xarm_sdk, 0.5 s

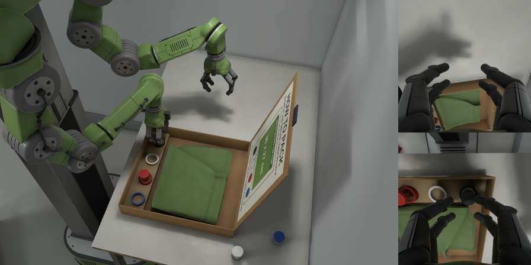R 239 106 98, 1 0 -100, -2 100 0, 38, tips 18 -28 146, 18 27 147, -18 27 146, -18 -27 147. L 425 309 183, 13 0 -99, 99 -11 13, 59, tips 19 38 147, 18 -37 146, -18 -37 147, -18 37 147. Base. Camera 575 -666 1220, -14 58 -80, 97 23 0
right.set_servo_cartesian([238.9, 105.6, 98.1, 179.9, 0.4, -179.1])
right.set_gripper_position(258)
right.move_thumb(18.3, -27.7, 146.4)
right.move_index(18.4, 26.7, 146.6)
right.move_middle(-18.4, 26.7, 146.4)
right.move_ring(-18.4, -27.1, 146.6)
left.set_servo_cartesian([425.2, 308.5, 182.9, 172.6, -0.7, 83.9])
left.set_gripper_position(395)
left.move_thumb(18.7, 37.5, 146.6)
left.move_index(18.4, -37.1, 146.4)
left.move_middle(-18.4, -37.2, 146.7)
left.move_ring(-18.4, 37.5, 146.6)
base.move(0.0, 0.0, 0.0)

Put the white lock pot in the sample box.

right.set_servo_cartesian([263.3, 81.1, 121.2, 179.9, 1.5, -175.1])
right.set_gripper_position(318)
right.move_thumb(18.2, -31.3, 146.2)
right.move_index(18.4, 31.3, 146.5)
right.move_middle(-18.4, 31.4, 146.3)
right.move_ring(-18.4, -31.7, 146.5)
left.set_servo_cartesian([429.4, 308.1, 191.0, 171.1, -1.1, 83.7])
left.set_gripper_position(392)
left.move_index(18.4, -36.8, 146.4)
left.move_middle(-18.4, -37.8, 146.6)
left.move_ring(-18.4, 37.1, 146.5)
base.move(-0.1, 0.0, 0.0)
